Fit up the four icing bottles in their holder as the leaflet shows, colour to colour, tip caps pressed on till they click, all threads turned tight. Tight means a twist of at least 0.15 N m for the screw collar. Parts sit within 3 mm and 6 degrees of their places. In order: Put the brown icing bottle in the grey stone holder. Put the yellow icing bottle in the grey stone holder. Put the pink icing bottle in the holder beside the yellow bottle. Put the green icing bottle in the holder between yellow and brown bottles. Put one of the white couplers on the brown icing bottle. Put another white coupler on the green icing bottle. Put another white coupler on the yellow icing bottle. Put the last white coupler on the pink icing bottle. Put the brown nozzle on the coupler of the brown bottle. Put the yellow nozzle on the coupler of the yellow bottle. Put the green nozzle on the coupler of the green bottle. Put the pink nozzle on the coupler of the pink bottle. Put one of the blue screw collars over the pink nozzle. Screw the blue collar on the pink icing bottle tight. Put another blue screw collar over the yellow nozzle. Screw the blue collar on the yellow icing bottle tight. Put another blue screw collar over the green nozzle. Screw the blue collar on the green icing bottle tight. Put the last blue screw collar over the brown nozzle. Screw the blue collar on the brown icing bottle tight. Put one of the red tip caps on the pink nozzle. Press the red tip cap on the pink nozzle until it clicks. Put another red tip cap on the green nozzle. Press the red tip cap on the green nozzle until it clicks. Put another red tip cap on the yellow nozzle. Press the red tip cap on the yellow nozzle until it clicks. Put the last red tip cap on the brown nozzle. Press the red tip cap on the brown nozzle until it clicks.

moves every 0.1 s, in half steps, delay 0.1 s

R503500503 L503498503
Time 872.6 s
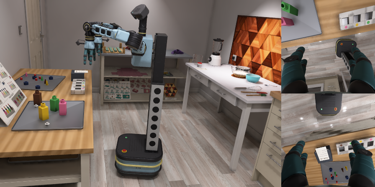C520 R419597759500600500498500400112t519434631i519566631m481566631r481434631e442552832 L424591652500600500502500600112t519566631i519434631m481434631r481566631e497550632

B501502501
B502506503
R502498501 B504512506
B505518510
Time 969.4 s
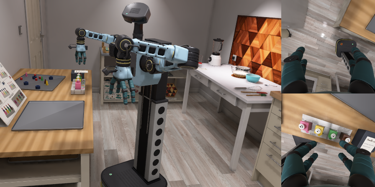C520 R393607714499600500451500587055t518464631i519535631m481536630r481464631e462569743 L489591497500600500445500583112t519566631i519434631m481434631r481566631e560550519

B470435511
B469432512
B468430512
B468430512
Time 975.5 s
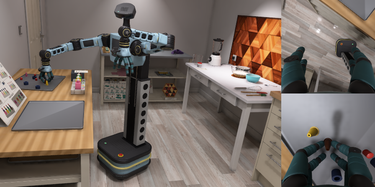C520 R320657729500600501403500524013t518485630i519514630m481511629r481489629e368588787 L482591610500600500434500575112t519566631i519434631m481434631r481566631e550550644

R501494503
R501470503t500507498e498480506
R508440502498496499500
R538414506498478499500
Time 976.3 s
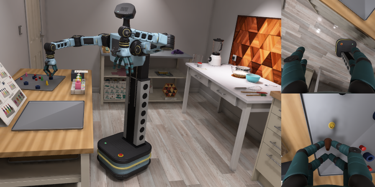C520 R332640730499600499400499497013t518485630i519514630m481507627r481493627e367581797 L482591611500600500434500575112t519566631i519434631m481434631r481566631e550550644

R642444514503382499500
R641446514503380497500
R638448515501382496500e508480528
R632452515501394496500
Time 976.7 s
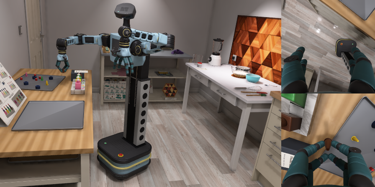C520 R355631732498600499423498437013t518485630i519514630m481507627r481493627e369578807 L482591610500600500434500575112t519566631i519434631m481434631r481566631e550550644

R622458514501406496500
R605468513503426497500
R587480511503444497500
R563496508501464498500
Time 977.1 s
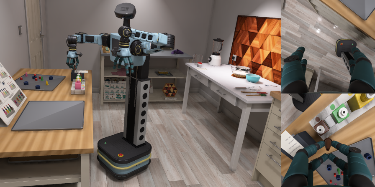C520 R374624734499600500464499407013t518485630i519514630m481507627r481493627e370576810 L482591611500600500434500575112t519566631i519434631m481434631r481566631e550550644

R540510507501478498500
R522512505
hold
R504502501501498498500
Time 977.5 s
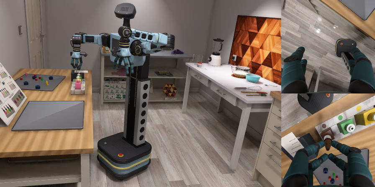C520 R381625734499600500476500403013t518485630i519514630m481507627r481493627e370576810 L482591610500600500434500575112t519566631i519434631m481434631r481566631e550550644

hold
hold
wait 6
R501504504
R501510504
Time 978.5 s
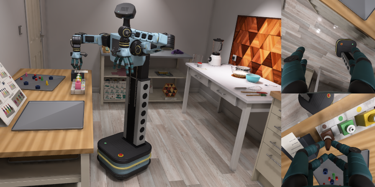C520 R381625734500600500477500403013t518485630i519514630m481507627r481493627e370576810 L482591610500600500434500575112t519566631i519434631m481434631r481566631e550550644

R501516504
R499518502
R499518502
R501516503
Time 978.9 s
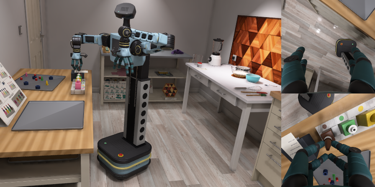C520 R381628735500600500477500403013t518485630i519514630m481507627r481493627e370577810 L482591610500600500434500575112t519566631i519434631m481434631r481566631e550550644

R501512503
R501508503
hold
R501502503
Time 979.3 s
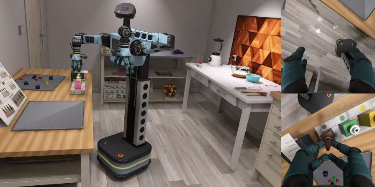C520 R381630735500600500477500403013t518485630i519514630m481507627r481493627e371577810 L482591610500600500434500575112t519566631i519434631m481434631r481566631e550550644

hold
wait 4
R501500504
hold
hold
